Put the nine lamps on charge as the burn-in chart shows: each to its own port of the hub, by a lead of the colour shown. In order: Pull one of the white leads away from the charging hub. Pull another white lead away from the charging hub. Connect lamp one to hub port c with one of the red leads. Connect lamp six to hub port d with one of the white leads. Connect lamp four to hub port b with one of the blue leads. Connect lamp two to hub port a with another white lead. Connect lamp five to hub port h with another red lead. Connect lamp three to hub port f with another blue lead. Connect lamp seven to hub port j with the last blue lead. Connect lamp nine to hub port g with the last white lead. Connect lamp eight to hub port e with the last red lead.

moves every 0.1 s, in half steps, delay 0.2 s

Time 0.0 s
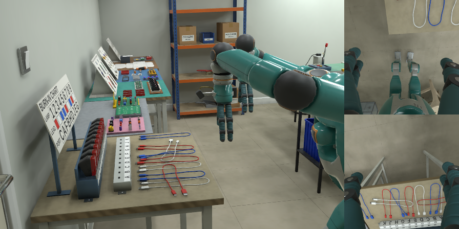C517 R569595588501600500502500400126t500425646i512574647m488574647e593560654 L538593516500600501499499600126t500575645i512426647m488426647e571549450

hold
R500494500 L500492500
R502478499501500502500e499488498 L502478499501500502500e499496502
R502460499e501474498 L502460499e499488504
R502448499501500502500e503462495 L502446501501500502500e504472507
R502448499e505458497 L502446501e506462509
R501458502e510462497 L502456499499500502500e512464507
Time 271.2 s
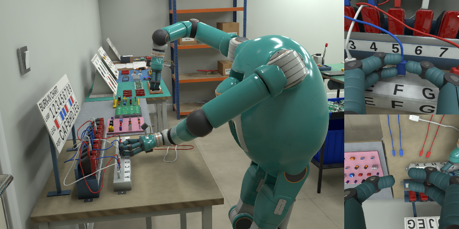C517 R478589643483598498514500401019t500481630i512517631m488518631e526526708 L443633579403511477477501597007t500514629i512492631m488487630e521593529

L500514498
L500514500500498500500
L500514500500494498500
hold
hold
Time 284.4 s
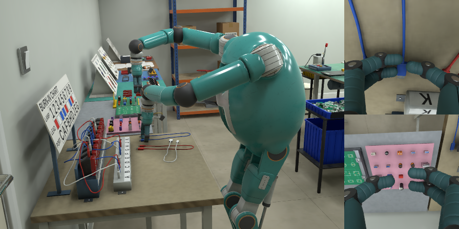C517 R454604695498600499515500401019t500481630i512517631m488518631e507536747 L464647637488599499516501401008t500515629i512493629m488487630e512580575

L505468491i500511494m500512494
R500500498 L511452477t500489494i500509495m500509496
R502508488 L515442464t500490494
R503518474 L520442454i500508496
R506532456 L523452447500492498500t500489493i500509495m500510495
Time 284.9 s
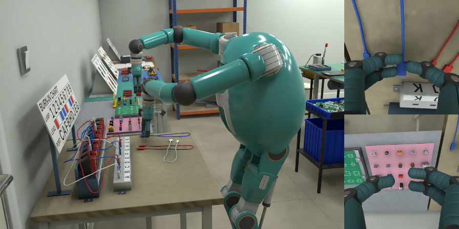C517 R454604695498600499515500401019t500481630i512517631m488518631e507536747 L465641635487599499516501401007t500514629i512493630m488487630e511577571

R508542439e473514462 L526464441498482498500t500488493i500510495m500511495
R510552423 L529472435498470498500t500486492i500511494m500512494
R512558413500502500500 L529476433500464498500t500485491i500512493
R514566409 L526484441500466498500t500488493i500509494m500510495
R512562407500500500500 L520488454500472500500t500489494i500509495
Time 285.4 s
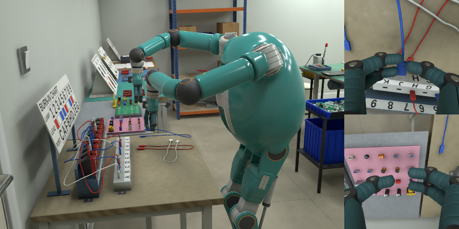C517 R455613681498600500515500401019t500481630i512517631m488518631e501539739 L472628620488599497528500404007t500514630i512493631m488487631e514572555

R512560413e471534428 L511494475498482500500
R513556419e477530430 L503498492
R511546431
R507538446
R504520470
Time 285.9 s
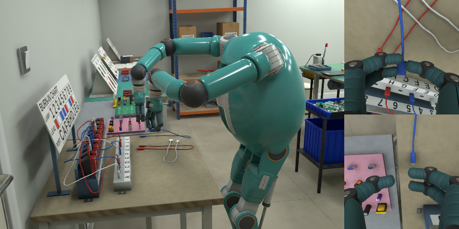C517 R459630656499600500514500401019t500481630i512517631m488518631e493549720 L477625609489599494548500412007t500514630i512493631m488487631e517572546

hold
hold
hold
R508524503
R517546506500498500500
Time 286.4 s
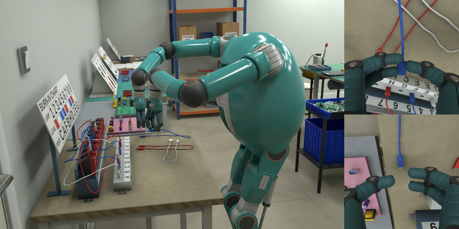C517 R460635649498600500514500401019t500481630i512517631m488518631e492553713 L476625610489599494548500412007t500514630i512493631m488487631e517572547

R519554507
R513546506
R508536503
R502524500
R500514500
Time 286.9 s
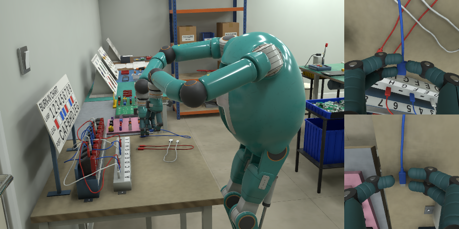C517 R464646650499600500515500401019t500481630i512517631m488518631e492559714 L476625610489599494548500412007t500514630i512493631m488487631e517572547

R500510500
hold
hold
Rt500504500i500496501m500496500
R502506500m500495500
Rt500504500i500495500m500495500
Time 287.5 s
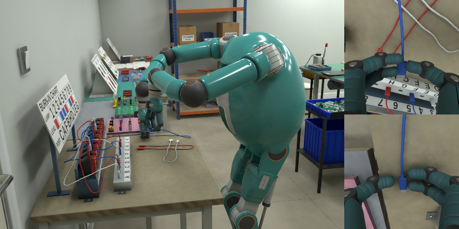C517 R464649650498600500515500401019t500481629i512517630m488518631e492561714 L477625610489599494548500412007t500514630i512493631m488487631e517572547

Rt500503500i500495500m500495500
Rt500503500m500495500
Ri500496501m500495500
Rt500498501i500496501m500501500
R500506502i500498501
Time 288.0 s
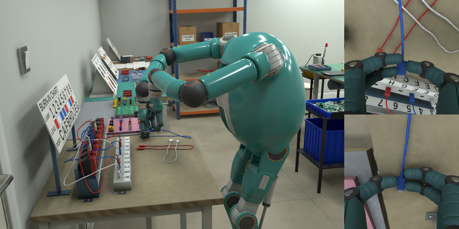C517 R464649650498600500515500401008t500486629i512511630m488511631e492561714 L477625610489599494548500412007t500514630i512493631m488487631e517572547

Rt500505498i500497499m500495498
Rt500510494i500494496m500490495
Rt500514492i500490494m500487494
Rm500488494
Rt500513492
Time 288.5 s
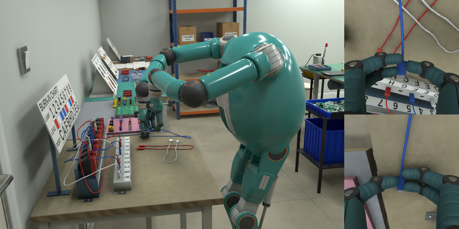C517 R464649650498600500515500401006t500486629i512509630m488510630e492561714 L477625609489599494548500412007t500514630i512493631m488487631e517572547

hold
Rt500513492
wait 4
R500498502
R500488500e498486500 L500498500
R499466494500498500500 L499486494502502500500
R500444486500494500500 L500470484502504500500
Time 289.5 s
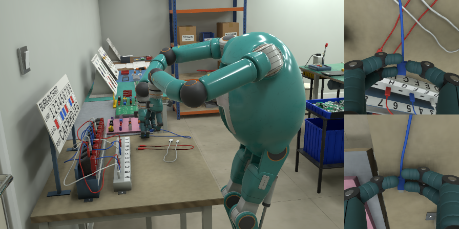C517 R464649650498600500515500401005t500487629i512508629m488511631e492561714 L477625609489599494548500412007t500514630i512493631m488487631e517572547

R503422478500492500500 L499452474500506500500
R504406472500492500500 L499438464500508500500
R502402468500492498500e498444486 L499434460500510498500
R504404466500494498500 L500436458500510498500
R505406462 L498438457500510500500
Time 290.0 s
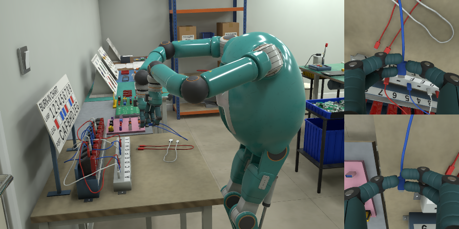C517 R464632646498600500520500402005t500487629i512508629m488510631e491551713 L476615604488599495544501410007t500514630i512493631m488487631e518567541

R505410460500502500500 L496442453500512500500
R504408456500506500500 L497444447500512498500
R507408450500506498500e504452456 L495444443500512498500e525448463
R507414450500506498500e506452454 L495446445500514500500e527438465
R506422454500508500500 L497450449500512500500e526454471
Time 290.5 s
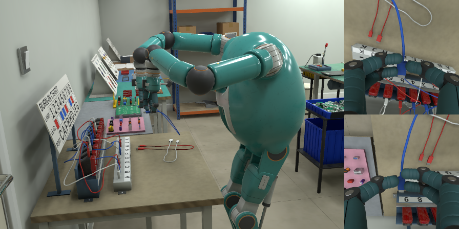C517 R465606636498600500521500402005t500487629i512508630m488511631e491538706 L476598591489599497534501406007t500514630i512493631m488487631e523557532

R505440464500508500500 L497462459498510500500
R504456472 L496472469500508500500
R500476486500502500500 L496486483
L499496494
R500500500 L500498500498500500500
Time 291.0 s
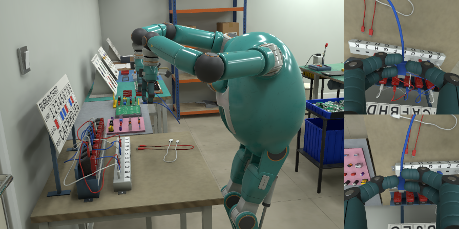C517 R467588625498600500515500401005t500487629i512508630m488511631e493528695 L475587579488599497524500403007t500514630i512493631m488487631e529547525

hold
hold
hold
hold
L500502500
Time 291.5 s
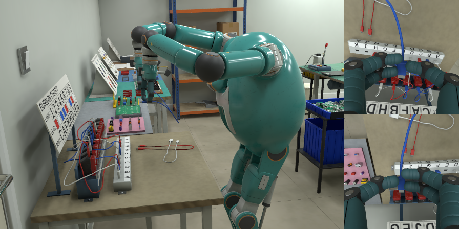C517 R467585624498600500515500401005t500487629i512508630m488511631e493528694 L475585578488599497523500403007t500514630i512493631m488487631e529546525

hold
hold
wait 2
R501502496499476506500 L499502492495526505500
R501502492500450514500 L498502486490554511500
R499502490505434521500 L496502481484568516500
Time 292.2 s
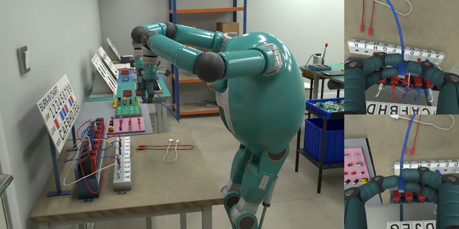C517 R467586624498600500517500401005t500487629i512508630m488511631e493528694 L475586578488599497521500402007t500514630i512493631m488487631e529546525

R498504488509424525500e502490502 L495504479480576517500
R498506484512418530500e502488500 L495506477473582519500t500487493i500510494m500511495
R496506483518414533500e502490500 L493506477467586520500t500486491i500511493m500512494
R494504483524412535500e505490495 L491506477461586519500t500485490i500513492m500513493
R492508483529412538500e505488493 L491510477455586518500
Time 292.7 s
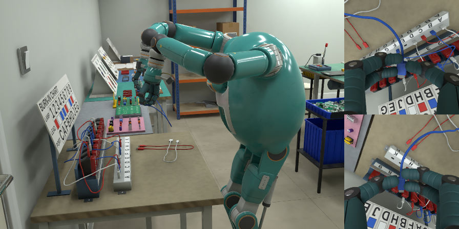C517 R466587620476597498575517436005t500487629i512508630m488511631e493527695 L473587572468595493454478414007t500514630i512493631m488487631e536546519

R492508481533416539500e506486487 L491508477451584518500
R490512481539420539500e505486480 L493512477449578517500
R489508478543426542500 L491508479447570519500
R488510480545434544500 L490510481447562519500
R481508479548440547500 L488510482447556519500
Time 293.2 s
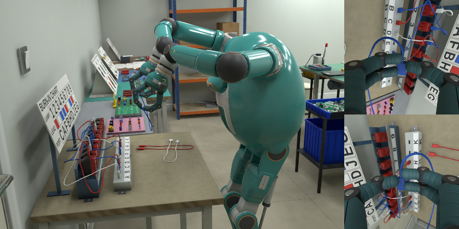C517 R462589615445584495582555517005t500488629i512508630m488511631e495523692 L470589565444582486419442486007t500514630i512493632m488487631e545545513

R471512476554444551500 L488514484445550519500
R459514472561448557500 L486518484441546520500
R450514469566454563500t500514492i500490495m500486493 L482520483436544524500
R442514468568464565500 L482522483436538524500
R434516467566472563500 L482522483434532526500
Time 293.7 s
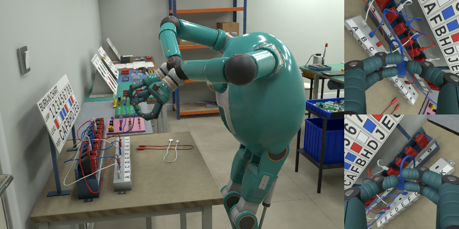C517 R453591608415552492525554580004t500488629i512508630m488511631e498521679 L465592561422559481442442556007t500514630i512493632m488487631e550546509

R431518471561482558500 L480522485436528526500
R433518475554490551500 L482522485439522522500
R438516478539494537500e509574461 L483520488445516521500
R446516485523498523500e495576493 L485516490453512520500t500486491i500512492
R450522495511500511500e489570507 L487514492462508515500t500489493i500510494m500510495
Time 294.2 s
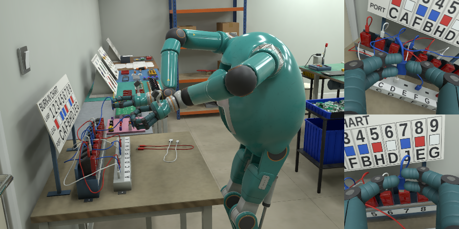C517 R435595600401507489489502599004t500488630i512507631m488511632e504533656 L460597556407527477471480594007t500514630i512493632m488487631e551555509

R454528498503502504500e493560505 L491512495472504512500
R458532498 L494506497485502508500
R462532497498500500500
R470526496e501548504
R478522499e499542508
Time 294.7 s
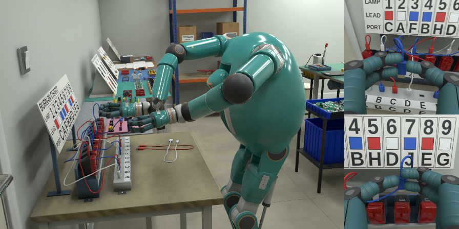C517 R423602597401499489489493599004t500488630i512507631m488511632e503551655 L457600555403510477477503597007t500514630i512493632m488487631e549561511

R488514500
hold
hold
hold
R502506502500498498500
R505512505498496498500
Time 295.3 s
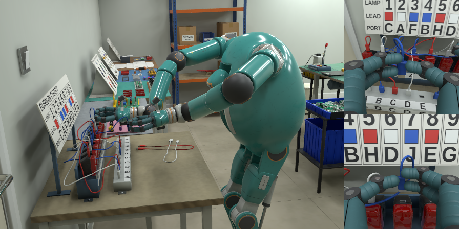C517 R419605597401499489489494599004t500488630i512507631m488511632e503559656 L457600555403510477477503597007t500514630i512493632m488487631e549561511

R505514505498496500500
R504516503500496500500t500514491i500489493m500485492
R502514500
R500512502
R500510502
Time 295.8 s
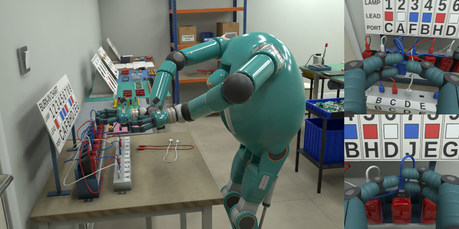C517 R420608597401500486486495599004t500488630i512507631m488511632e503560657 L457600555403510477477503597007t500514630i512493632m488487631e549561511

R500506500
hold
hold
R500504500500498498500
R500506500500494498500
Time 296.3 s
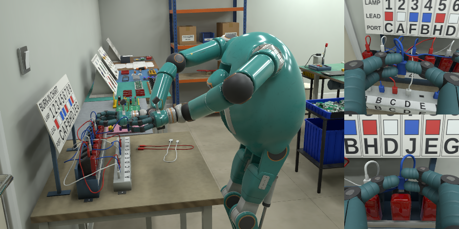C517 R420610598401500486486495599004t500488630i512507631m488510632e503562657 L457600555403510477477502597007t500514630i512493632m488487631e549561511

R500508500500494500500e494508511 L500500500
R502510500500502502500e501524506
R502512500500508502500
R502514500500510498500
R500514500501506494500
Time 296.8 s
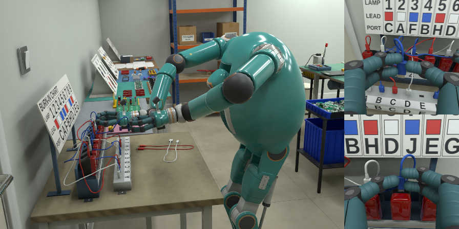C517 R420610598401499485485495599004t500488630i512507631m488510632e502563659 L457600555403510477477503597007t500514630i512493632m488487631e549561511

R500516500501498492500
R500518502501492496500
R500516500500488500500
R500516500500494500500
R502516500500502500500
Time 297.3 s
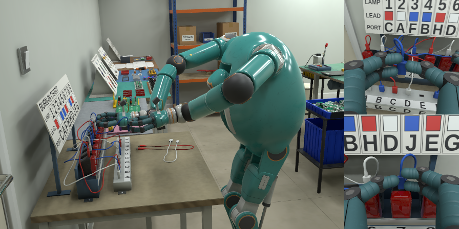C517 R420611597401500485485495599004t500488630i512507631m488510632e503564658 L457600555403510477477503597007t500514630i512493632m488487631e549561511

R502516500500506498500
hold
hold
R500510500t500515490
R500504500t500510493i500494495m500490494
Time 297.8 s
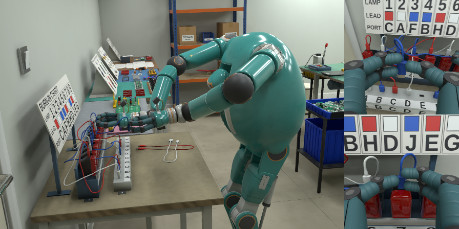C517 R420612597401500486486495599004t500488630i512507631m488510632e503565658 L458600555403510477477502597007t500514630i512493632m488487631e549561511

R500502500t500501498i500503498m500500497
R502500500t500495500i500509499m500506498
Rt500493501i500510500m500507499
R502496502t500493501m500507500
R504498503t500497500i500503501m500503501
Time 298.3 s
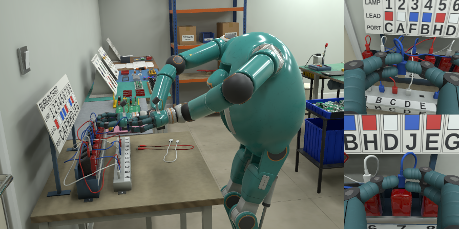C517 R420612597401501486486495599010t500486629i512512630m488513630e503564659 L457600555403510477477502597007t500514630i512493632m488487631e549561511

R508500501i500501500m500501500
R516498500
R526492503
R534490504
R535490507
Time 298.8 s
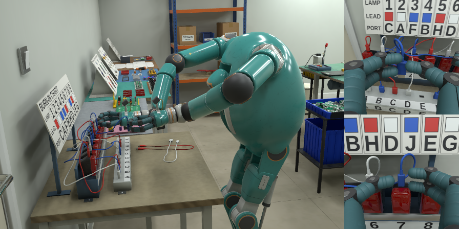C517 R422611598401501486486495599019t500481630i512517631m488518631e502562659 L457600555403510477477502597007t500514630i512493632m488487631e549561511

R535486513496500497500 L499502504
R536482521495500495500 L497504508
R536478533491500493500 L496504514
R537478543487502488500 L495506520
R538474551484502484500 L494506527
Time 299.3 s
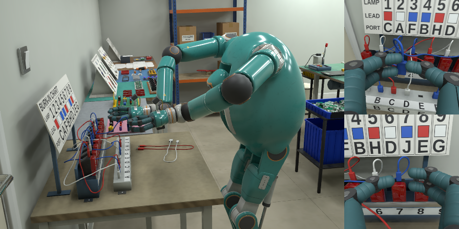C517 R433606602401503485485498599019t500481630i512517631m488518630e499554663 L457600556403510477477502597007t500514630i512493632m488487631e548561511

R537474555482502483500 L494508531
R535474557478504481500 L491510535
R533478557477506479500 L491512537e469516524
R529482554471508478500 L491510541
R525484556463512475500 L490512545
